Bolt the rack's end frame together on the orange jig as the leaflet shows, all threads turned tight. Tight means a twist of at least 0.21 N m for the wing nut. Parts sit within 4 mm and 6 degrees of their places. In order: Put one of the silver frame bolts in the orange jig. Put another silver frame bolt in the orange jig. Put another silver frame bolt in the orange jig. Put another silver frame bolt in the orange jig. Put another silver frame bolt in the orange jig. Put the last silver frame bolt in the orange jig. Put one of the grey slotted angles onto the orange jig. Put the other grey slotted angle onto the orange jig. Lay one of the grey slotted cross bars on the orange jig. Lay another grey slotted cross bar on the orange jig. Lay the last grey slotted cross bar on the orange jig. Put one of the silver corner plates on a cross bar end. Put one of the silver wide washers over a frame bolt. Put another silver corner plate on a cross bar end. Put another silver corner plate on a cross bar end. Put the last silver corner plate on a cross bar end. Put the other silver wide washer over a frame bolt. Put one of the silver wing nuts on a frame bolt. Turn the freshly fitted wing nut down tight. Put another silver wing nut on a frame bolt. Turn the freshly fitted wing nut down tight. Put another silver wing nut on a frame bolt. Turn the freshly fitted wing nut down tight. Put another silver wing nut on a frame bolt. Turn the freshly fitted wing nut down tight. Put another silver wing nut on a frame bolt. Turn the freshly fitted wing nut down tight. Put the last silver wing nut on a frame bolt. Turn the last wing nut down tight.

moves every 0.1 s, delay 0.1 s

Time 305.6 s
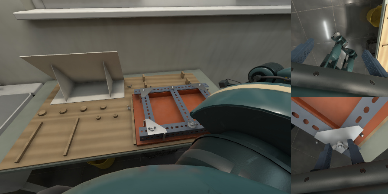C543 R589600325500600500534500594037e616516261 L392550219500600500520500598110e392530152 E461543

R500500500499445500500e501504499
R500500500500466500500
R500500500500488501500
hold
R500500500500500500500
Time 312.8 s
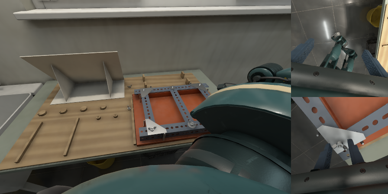C543 R589600325500600500498500600036e616517261 L392551219500600500520500598110e392530152 E461543

R500500500499445500500
R500500500499466500500
R500500500500488500500
R500500500500498500500
hold
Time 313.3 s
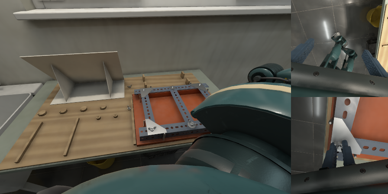C543 R589600325500600500448500585014e616518260 L392551219500600500520500598110e392530152 E461543

hold
hold
R500500500500525500500e500500500
R500500500501550500500
R500500500501558500500e499498500
R500500500500559500500
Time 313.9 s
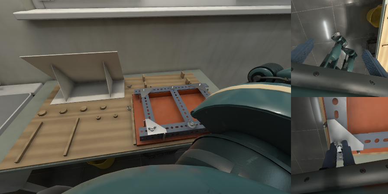C543 R589600325500600500493500600014e616517261 L392551219500600500520500598110e392530152 E461543

R500500499500560500500e499497502
R500500499500559500500
R500500499500559500500e499497501
R500500499500559499500
R500500499500559499500e499496502
